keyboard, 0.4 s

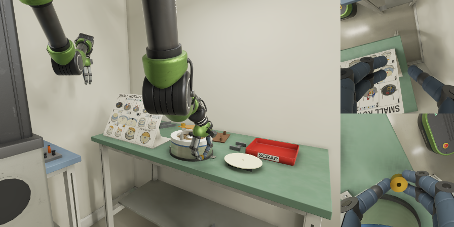R 131 355 819, -3 100 -4, -85 -5 -52, 14, tips 0 -16 145, 12 15 146, -12 15 146. L -505 56 1245, 0 100 0, -56 0 83, 30, tips 0 24 145, 12 -23 146, -12 -23 146. Base. Camera 409, 0 20 98, 100 1 0

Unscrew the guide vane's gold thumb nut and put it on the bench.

R> f25 x14
